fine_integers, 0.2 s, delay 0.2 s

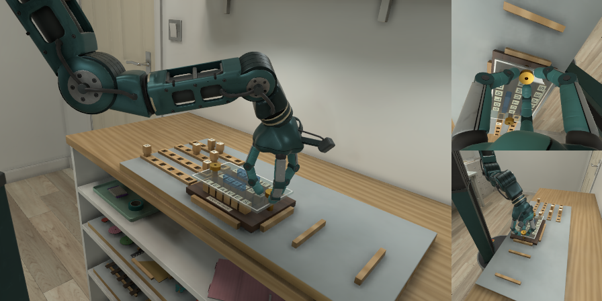R 196 -464 85, -1 0 -100, -66 75 1, 30, tips 0 -23 153, 20 12 152, -20 12 153. Base. Camera -396 -437 402, 92 11 -37, 14 -99 6
19579,-46438,8456,11017,-29329,-104,3039,0,-2342,15271,2041,1178,15235,-2035,1175,15302,0,0,0

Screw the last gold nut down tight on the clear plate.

19495,-46672,8464,22710,-21667,-39,3007,0,-2284,15265,2006,1143,15232,-2052,1169,15298,2,5,-1
